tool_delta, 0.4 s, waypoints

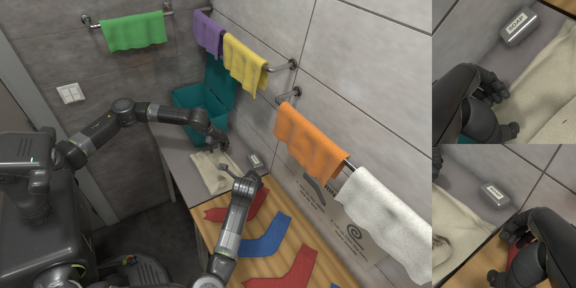R 108 837 559, -21 95 24, 67 -4 74, 48, tips 15 15 124, 21 78 125, 4 78 125, -13 79 121, -28 81 109. L 7 859 769, -13 99 -1, -94 -12 -31, 37, tips 15 -21 125, 21 -73 126, 4 -73 125, -13 -74 122, -28 -76 109. Base. Camera 1755, 0 73 69, 100 0 0

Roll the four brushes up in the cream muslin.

R538559534502481506500t500500500i500499500m500500500r500499500l500499500 L485471498513496519509t500505500i500494500m500494500r500494500l500494500
